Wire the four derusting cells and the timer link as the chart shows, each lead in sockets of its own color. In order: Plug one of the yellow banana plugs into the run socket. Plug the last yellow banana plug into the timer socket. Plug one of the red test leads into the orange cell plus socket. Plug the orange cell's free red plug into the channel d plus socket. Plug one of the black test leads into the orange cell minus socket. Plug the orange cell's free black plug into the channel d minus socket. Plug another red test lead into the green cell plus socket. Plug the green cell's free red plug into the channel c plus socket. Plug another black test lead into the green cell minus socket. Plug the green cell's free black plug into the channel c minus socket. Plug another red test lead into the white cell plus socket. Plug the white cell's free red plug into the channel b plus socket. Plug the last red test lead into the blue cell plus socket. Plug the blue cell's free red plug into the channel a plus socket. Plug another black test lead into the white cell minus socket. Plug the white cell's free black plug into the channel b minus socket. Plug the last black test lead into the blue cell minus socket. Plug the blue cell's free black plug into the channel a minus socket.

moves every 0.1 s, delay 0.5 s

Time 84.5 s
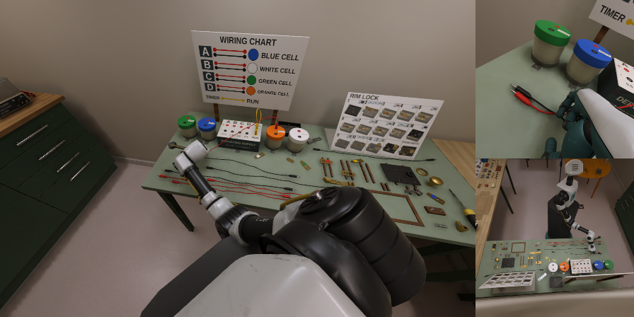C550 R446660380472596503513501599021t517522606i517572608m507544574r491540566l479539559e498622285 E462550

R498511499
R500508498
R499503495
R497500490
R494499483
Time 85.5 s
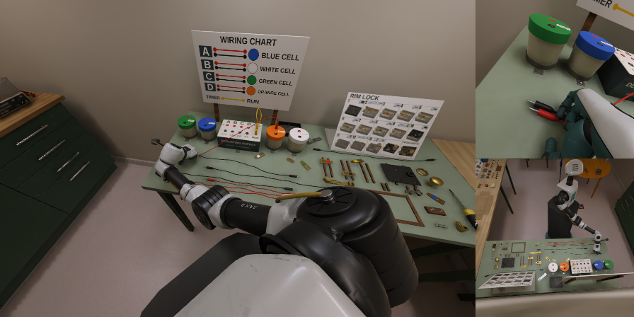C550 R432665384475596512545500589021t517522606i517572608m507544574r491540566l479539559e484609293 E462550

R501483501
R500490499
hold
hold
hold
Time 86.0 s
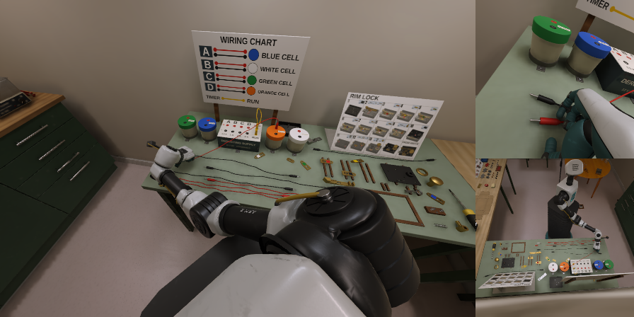C550 R430662379475596512545500590021t517522606i517572608m507544574r491540566l479539559e483611289 E462550

R500505505t500505500i501495500
R501512509
R501516508i500495500
R500514503
R499510499t500501500
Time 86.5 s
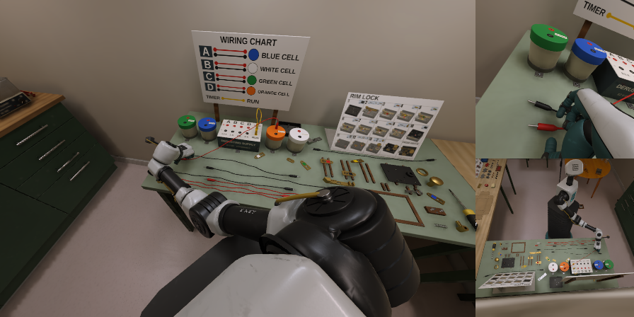C550 R430658380475596512544500590021t517522606i517572608m507544574r491540566l479539559e483610289 E462550

R500505499t500498500
Rt500501499i501495498m500500499r500500499l500500499
Rt500501500i500499500m499500500r499500500l500500501
Rt500504499i501496498m500500499r500500499l500500499
Rt500500501i499502501m500500501r500500501l500500501
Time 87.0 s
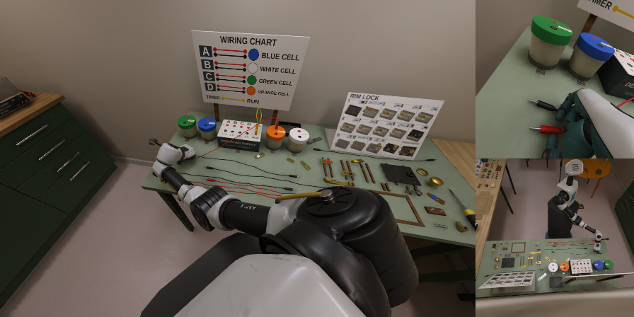C550 R430664382475596512545500590014t517527606i517567608m507544574r491540566l479539559e483609293 E462550

hold
Rt500499501
Ri500501500
Rt500505500i500495500
hold
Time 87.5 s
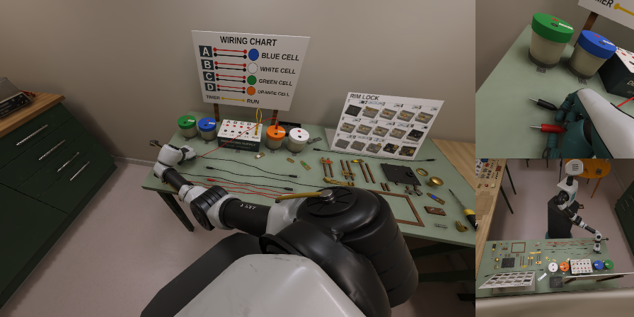C550 R430665383475596512545500590010t517529606i518564607m506544574r490540565l479539559e483608293 E462550

hold
Rt500502500i500495500
Ri500495500
Rt500502500i500495500
Rt501503500i501495500
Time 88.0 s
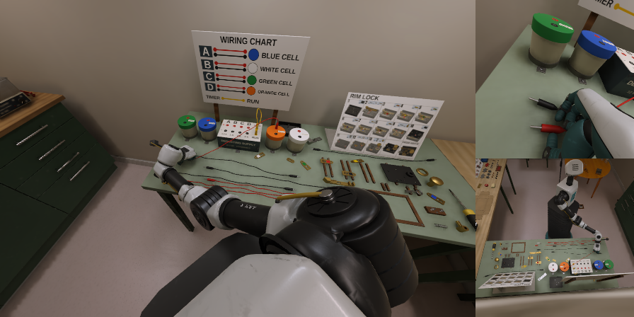C550 R430665383475596512545500590009t517530607i518564608m506544575r490540566l479539560e483608293 E462550

Rt500500499i500498499
Rt501507496i502492495m500500498r500501498l500500498
Rt502514492i503486491m500500497r500500497l501500497
R499497498t502517490i503484489m500500497
R500494498i503484490m500500497r500500497l501501497
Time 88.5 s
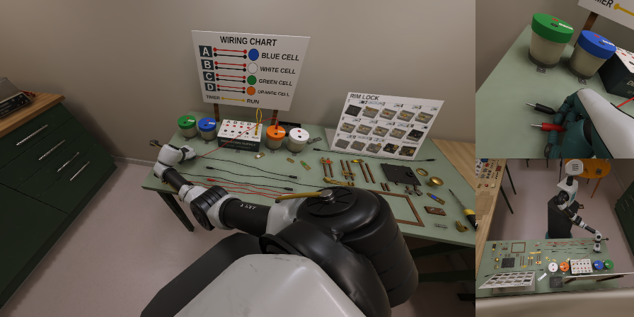C550 R430665383475596512545500590002t517533607i518558609m506544575r490540566l479539560e483608293 E462550

R500490498t501516491m500500497r500500497
R500487499m500500497l500500498
R500486499t501516491m500500497r500500497l500500498
R500485499m500500497l500500498
R500487498
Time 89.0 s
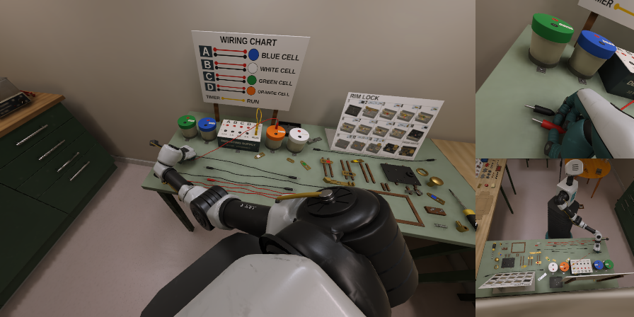C550 R430665383475596512545500590000t519535605i519556608m507544572r490540563l479539557e483608293 E462550

R499491498m500500497r500501497l500501498
hold
hold
R500498499m500501498r499501499l500501499
hold
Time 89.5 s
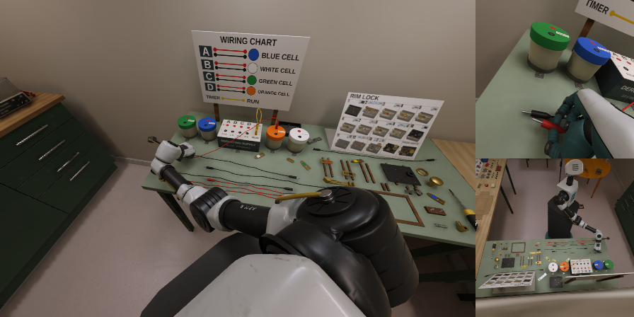C550 R431660383475596512545500590000t518536606i519556608m507544567r491540559l479540554e483609292 E462550

hold
R506495502501498497500r500501499
R513491506501495495500
R522486510502491493500
R528483513502489492500
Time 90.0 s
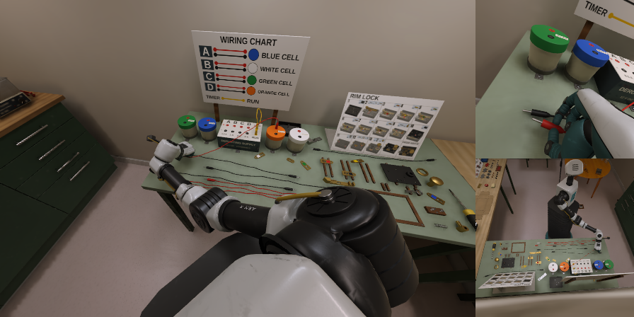C550 R430658383475596512545500590000t518536606i519556608m507545564r490541557l478541552e483609292 E462550

R536479516503486490500
R541475519505483488500
R548471522507480487500
R554469525509479486500
R557469528511480485500
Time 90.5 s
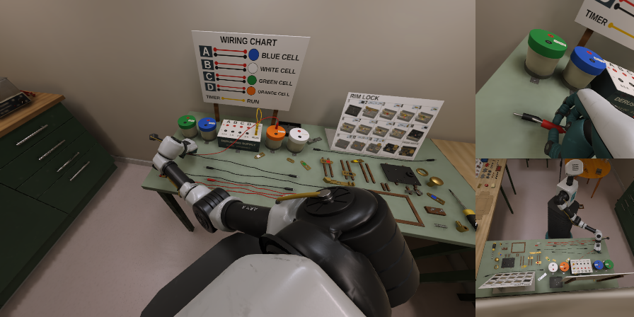C550 R436655385481597512537496593000t518536606i519556608m507545563r490542556l478542551e485610292 E462550

R558470530512481483500
R558472531514483479500
R558474530515484474500
R555477527515485468500
R552479523515486464500
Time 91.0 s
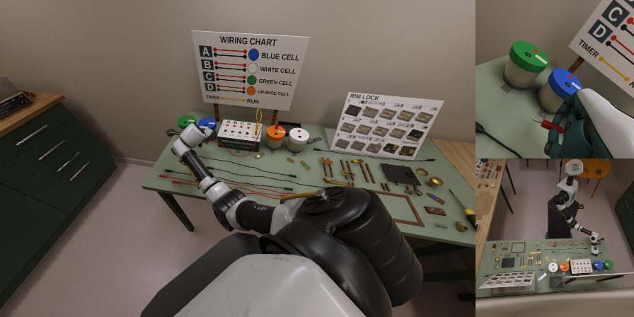C550 R459643396496598519506482598000t518536606i519556608m507545563r490542556l478542551e497617295 E462550

R549481521514487461500
R546484518512488460500
R541486516510490462500
R538488514508491464500
R532489511506493468500
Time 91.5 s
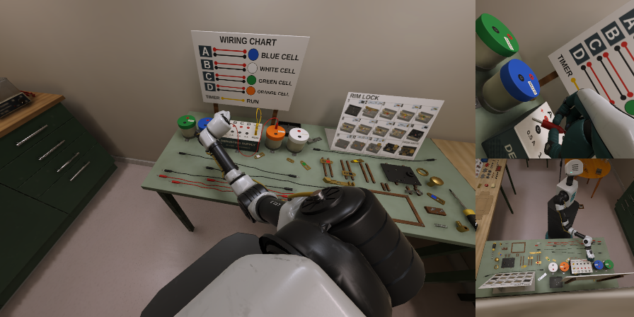C550 R487631412526587542469466589000t518536606i519556608m507545563r490542556l478542551e515621302 E462550

R528491509505494472500
R522492506503496478500
R517493505503497482500
R509495502501498490500
hold
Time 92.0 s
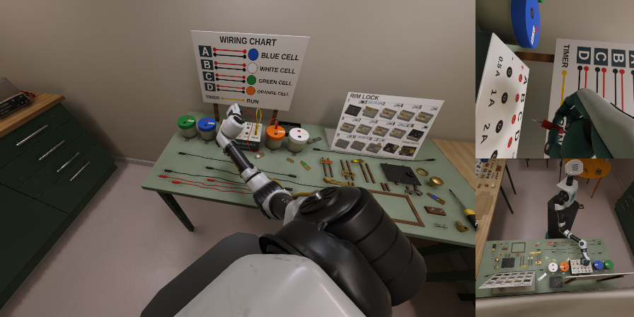C550 R508624421560550563436482575000t518536606i519556608m507545563r490542556l478542551e528621305 E462550

hold
R500498498500500500500
hold
R500507499500500501500
R500522499500501504500
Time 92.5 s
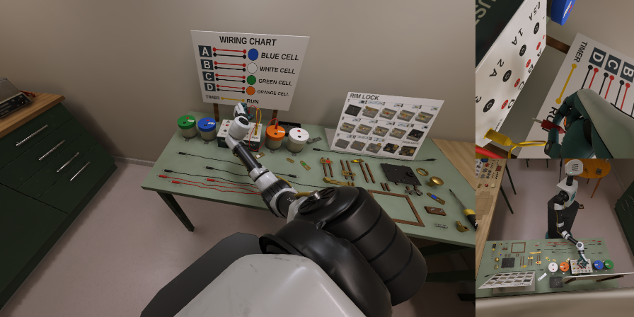C550 R517621425568528568429500571000t518536606i519556608m507545563r490542556l478542551e535621306 E462550

R500531498500501505500
R500528498
R500519499
R500512499
R500506499
R500502498
hold
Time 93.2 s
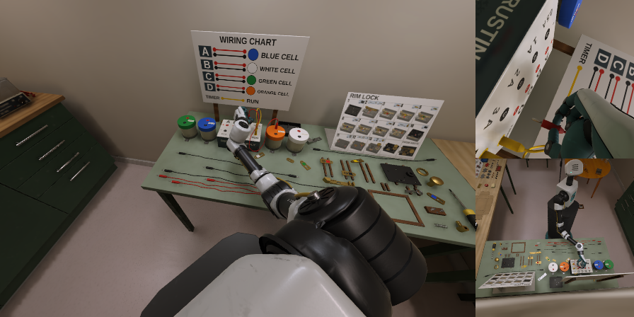C550 R517628425567530567430497571000t518536606i519556608m507545563r490542556l478542551e535621305 E462550

hold
hold
R500500499t502518489i504482487r500501500
R500503499t502519488i504481486
R500508498
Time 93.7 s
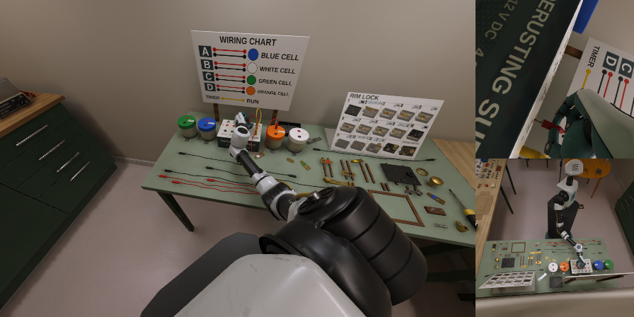C550 R517634425567531568430497571000t518536606i519556608m507545563r490542556l478542551e535622304 E462550

R500512497
R500515497
R500517497
R500516497
R501514497
R501513498
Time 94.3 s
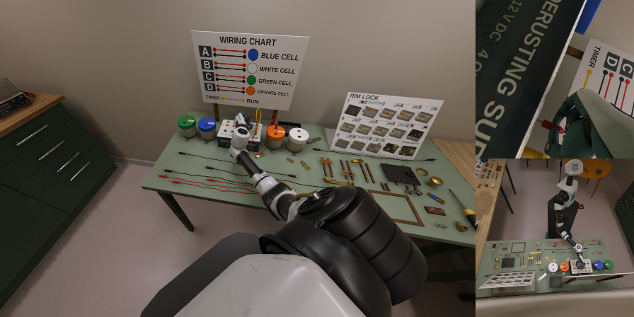C550 R517636425567531568430496571000t518536606i519556608m507545563r490543556l478542551e535622304 E462550

hold
hold
hold
R500507498t503510495i502489493
R500504498t501500500i500499500
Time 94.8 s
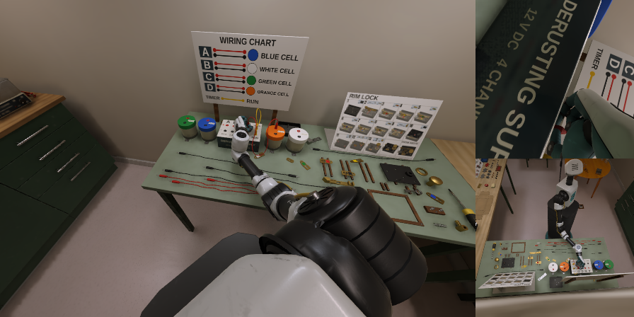C550 R517639425567530568430495571000t515536605i518556609m507545563r490543556l478542551e535622305 E462550

R500502498t500498500i500502500
R500499499t500495500i500504500
R500495499t500495501
R500491499
R499477499500500497500t501501500i499503499m500499504r500499502l500499502
R499465500500500495500t502501500i499502499m500498507r500500504l500499503
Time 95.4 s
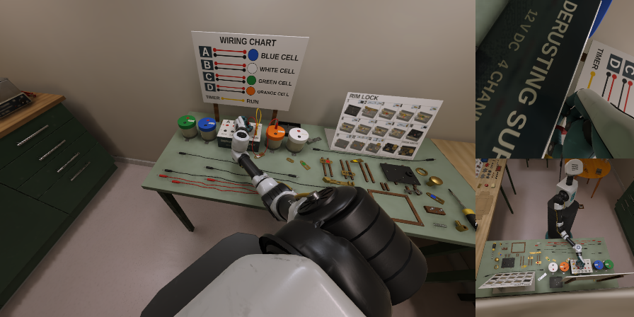C550 R517640425567531568430496571000t514536605i518557609m507545563r490543556l478542551e535622304 E462550

R498469500501500495500i500501499m500498508r500499504l500499503
R499485500t502500501m500500506r500498506l501497504
R500496499500500499500m500501504r500498505l501498503
Rr500499504l501499503
Rm500500502
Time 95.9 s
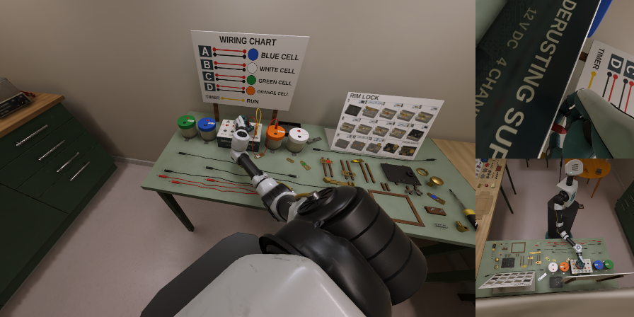C550 R517638424567530567430497571006t514531606i518561609m507545564r490543556l478541552e535622303 E462550

Rr500500502l500500502
hold
Rl500500501
Rl500501501
hold
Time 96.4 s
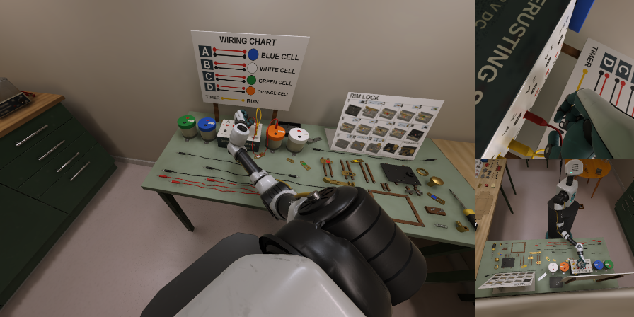C550 R517630424568527568430500571006t517532606i518562608m507544573r490540564l479538557e535622304 E462550

hold
R499496498t499488501i498512499
R499495498t499487500i498513500
R497495497
R495495494t500495499
R490493489t500498500
R485489483
R480483479
R480479476499501501500
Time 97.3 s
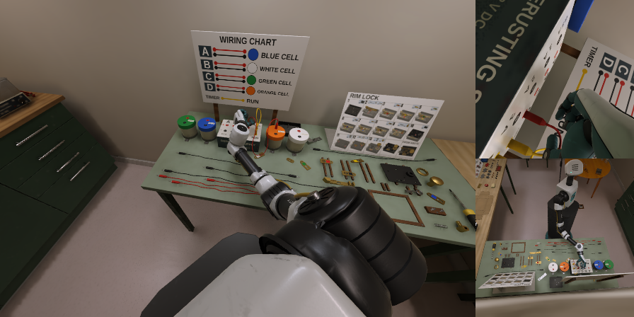C550 R517629424568527568430500571018t516524607i517571608m507543574r490540566l478539560e534622304 E462550

R492485478491504505500
R507495480482506509500
R520503479472505508500
R526507475466502504500
R527508470461495499500
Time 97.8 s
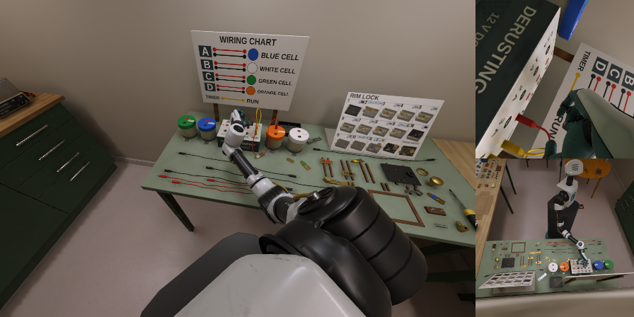C550 R512626419568527568429500571025t516519606i516575608m507543574r490540566l478539560e531624301 E462550

R526509467460489495500
R526509466461483493500
R526509468463480492500
R528510469464477493500
R529512470465475495500
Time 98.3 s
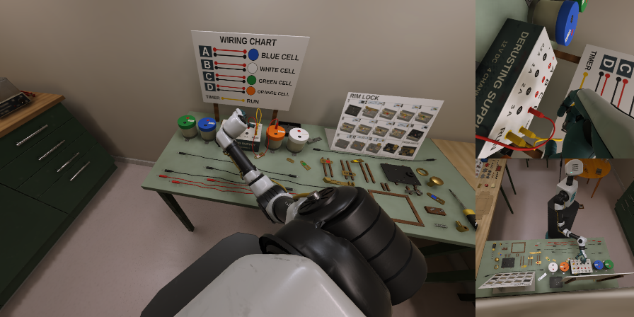C550 R515625408568552551433517572025t516519606i516575608m507543574r490540566l478539560e532623303 E462550

R532516471466474498500
R535520471466475502500
R539523470466477506500
R541524469466479511500
R542523469469482515500
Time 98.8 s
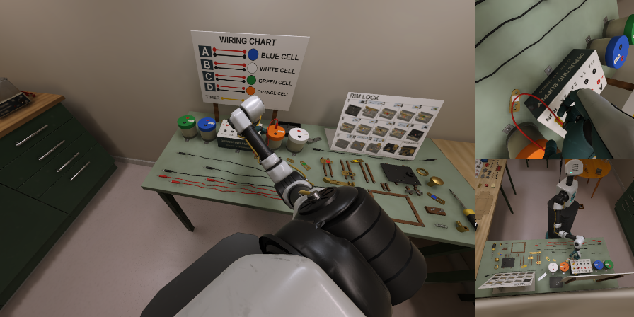C550 R527632393565570530424559528025t516519606i516575608m507543574r490540566l478539560e548615312 E462550

R542521468471486518500
R539518470476490519500
R535516471480493519500
R529512475485496517500
R523509479488498514500
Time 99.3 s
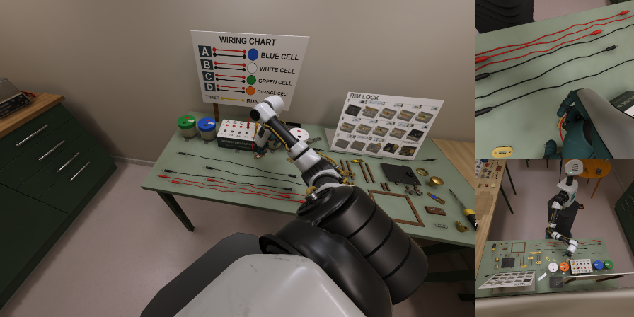C550 R543642378552585512424552463025t516519606i516575608m507543574r490540566l478539560e568603315 E462550

R513504487493499509500
hold
hold
hold
hold
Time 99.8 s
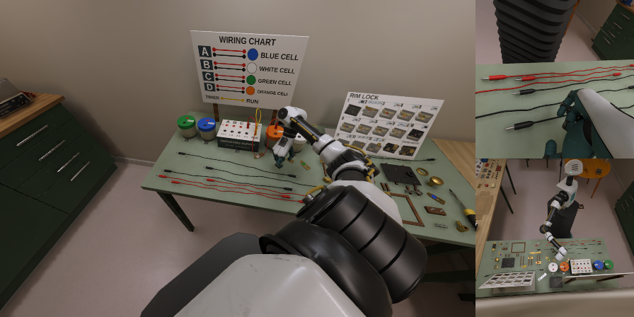C550 R560652363525596485424510436025t516519606i516575608m507543574r490540566l478539560e582592313 E462550

hold
hold
R499499499
hold
hold
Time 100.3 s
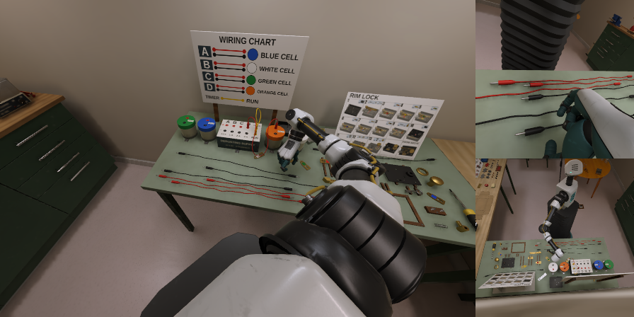C550 R563653360517596479424499435025t516519606i516575608m507543574r490540566l478539560e583590313 E462550

hold
R503506493500501499500t501505500i501495500
R507515488500502499500
R509520485500503500500
R509520486500503500500i500498500
R506518491
R502515495t500498500i500498500
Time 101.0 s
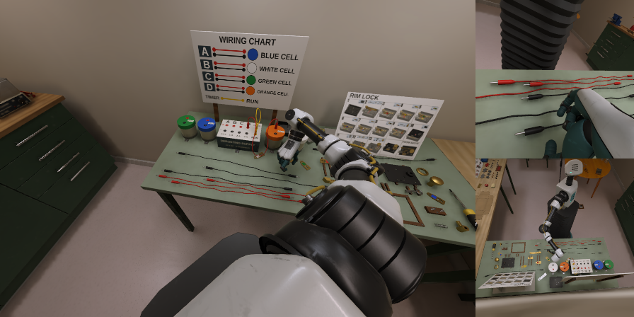C550 R563653360517596479424500435025t516519606i516575608m507543574r490540566l478539560e583591313 E462550

R499509499t500502499i501495498m500500498r500500499l500500499
R498504499t500501500i500501500m499500500r499500500l501500500
R499501499t500501500i500502500
Rm500500501r500500501
Rt500499500
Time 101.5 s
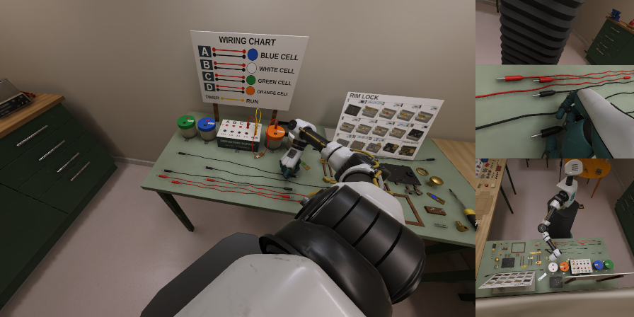C550 R567663355517596478421500438017t517524606i517570608m507543574r490540566l478539560e585592310 E462550

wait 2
Rt500504500i500495500
hold
Ri500495500
Rt501503500i501495500
Ri500495500
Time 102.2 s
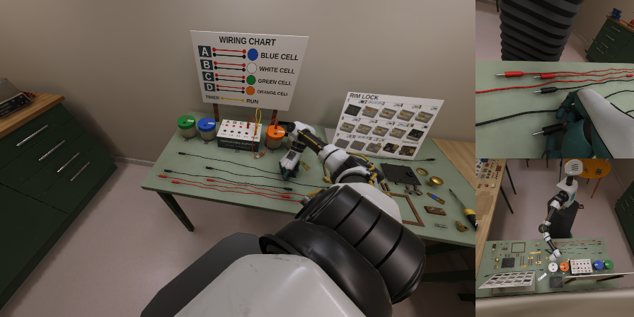C550 R567666355517596478422500438017t517525606i517570608m506543574r490540566l479539560e583595309 E462550

Rt500497500i501495500
Ri500495500
Ri500495500
Ri501495500
Ri501495500
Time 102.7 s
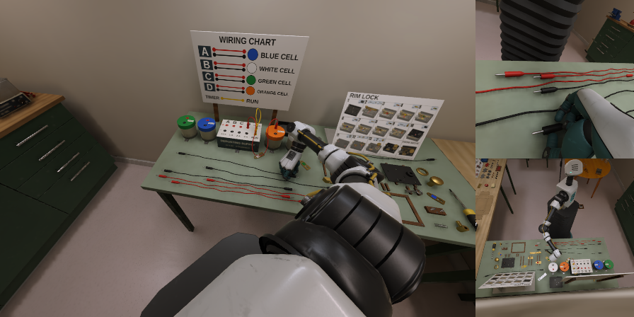C550 R567666355517596478422500438009t517529606i518563608m506543574r490540566l479539560e583595309 E462550

Ri501495500
Rt500501500i500499500
Rt501508498i501494496m500500499r500500498l500500499
Rt501514495i502489492m500500497r500500497l500500497
Rt502518493i503486490
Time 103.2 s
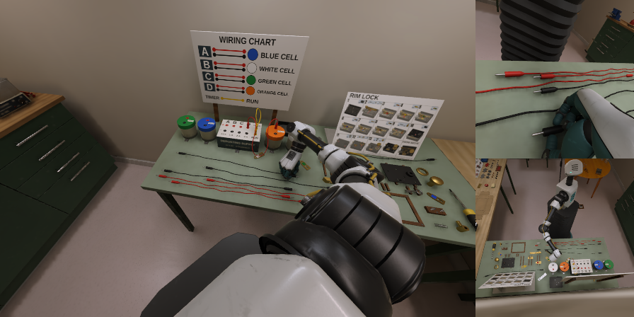C550 R567666355517596478422500438009t517526606i519556608m506543574r490540566l479539560e583595309 E462550

Rm500500497r500500497l501500497
R499496499t500515493i503483489m500500497r500500497l501501498
R499493499i504482488m500500497l501501498
R499489499i504482487m500500497r500500497l500500498
R499487498m500500497l500500498
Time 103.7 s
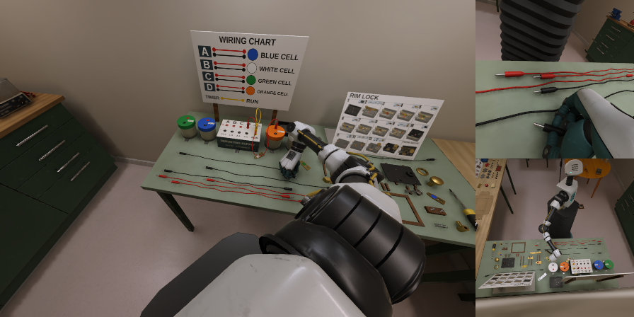C550 R567666355517596478422500438002t518531606i519552607m506544572r490540564l479539558e583595309 E462550

R499486498
R500485499t500513491m500500497r500501497l500501498
R500487499
hold
R499496499m500501498r499501499l500501499
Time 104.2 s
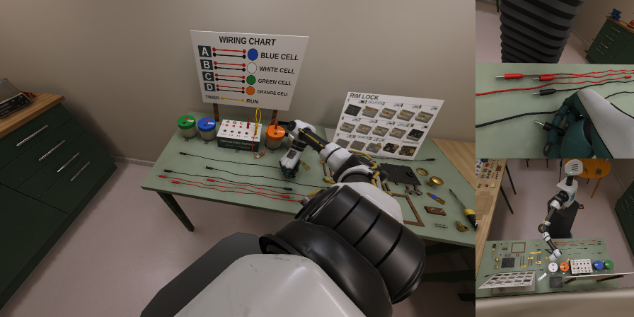C550 R566663355517596478422500438000t519533607i519553609m507544568r490540560l479540554e584593309 E462550

hold
hold
R499491499500500501500r500501499l500500499
R499484499500500500500
R499478500501501495500
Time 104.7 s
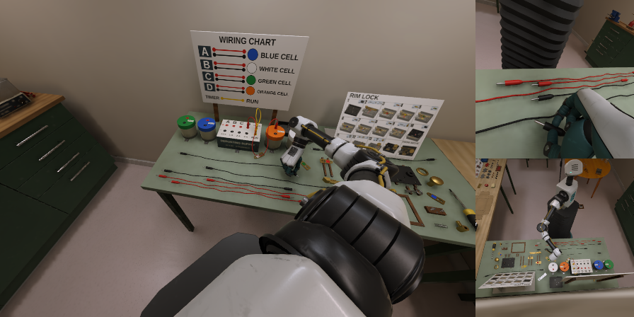C550 R566659355517596478422500438000t519534607i519553609m507544564r490541557l479541552e588588310 E462550

R497477503503502489500
R496481509507505481500
R494486515511508475500
R493486520516512472500
R492482524522515472500
R492479526527517474500t499513492i504482486r500501500
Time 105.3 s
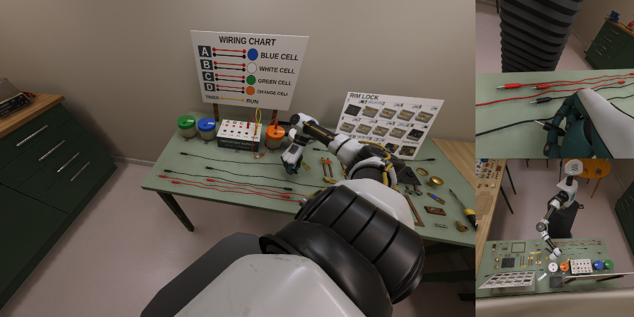C550 R566654355519596478421501438000t519534607i519553609m507545563r490542556l478542551e590584310 E462550

R492478527531518478500
R492479528534518483500
R491478529537518486500
R490478529539517491500
R489478529541515495500
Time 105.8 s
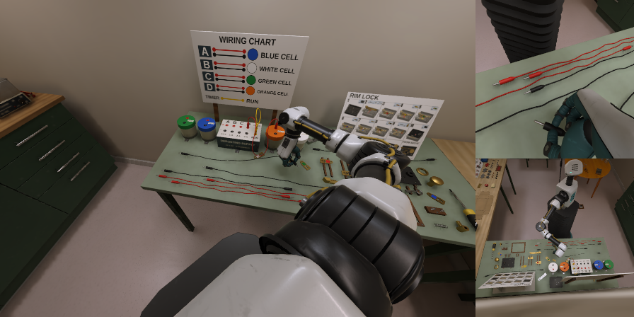C550 R566646364552585491422543455000t519534607i519553609m507545563r490542556l478542551e590581311 E462550

R489478529541513499500
R488479529542511503500
R488478529542508507500
R487478529541504509500
R487479527539500509500
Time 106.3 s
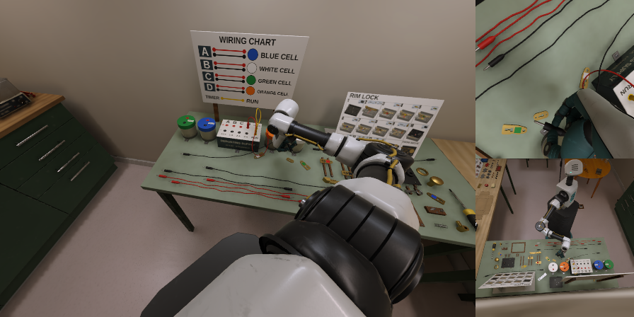C550 R563636378574565514433573513000t519534607i519553609m507545563r490543556l478542551e592581310 E462550

R487481524535496508500
R488482521530493505500
R490484518524491503500
R492488514518491501500
R493491510513491499500
